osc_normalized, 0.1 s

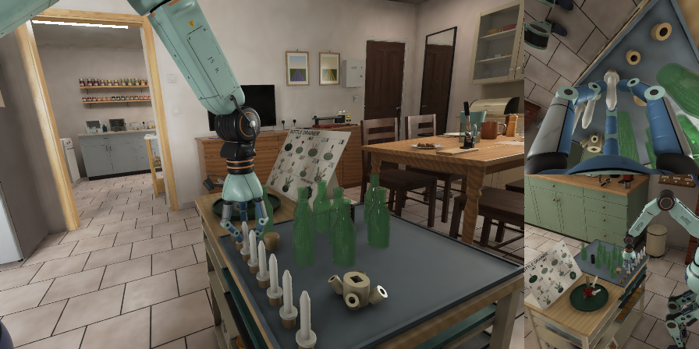R 455 46 74, -1 0 -100, 100 -1 -1, 20, tips 0 -17 146, 16 9 147, -16 9 147. Base. Camera 166 -415 344, 59 78 -23, 79 -61 -6

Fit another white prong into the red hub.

[0.000, 0.000, 0.000, 0.000, 0.000, 0.000, 0.84, 0.000, 0.008, 0.000, -0.006, -0.010, 0.000, 0.013, 0.000, 0.000, 0.000, 0.000, 0.000]
